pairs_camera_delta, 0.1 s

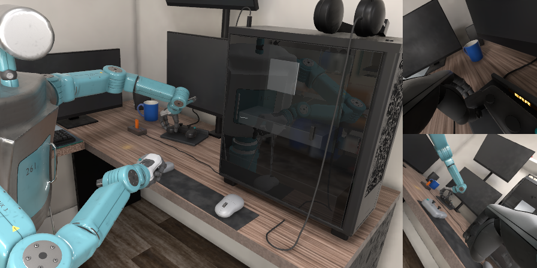R -130 134 996, 19 56 81, 33 -81 48, 0, tips 21 44 81, 17 47 124, 6 44 74. L -141 -28 1557, 11 82 57, 80 27 -54, 33, tips 15 -21 124, 21 -69 125, 4 -69 125. Camera 602, 4 -93 -37

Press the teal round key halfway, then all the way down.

R: position x=+0 y=+0 z=+0 index index_x=+0 index_y=+0 index_z=+0 middle middle_x=+0 middle_y=+0 middle_z=+0 | L: position x=+2 y=+5 z=+6 rotation rx=+0.0 ry=+0.2 rz=-0.5 grip=-15 thumb thumb_x=+5 thumb_y=-33 thumb_z=-11 index index_x=+0 index_y=+21 index_z=-6 middle middle_x=+0 middle_y=+10 middle_z=-2
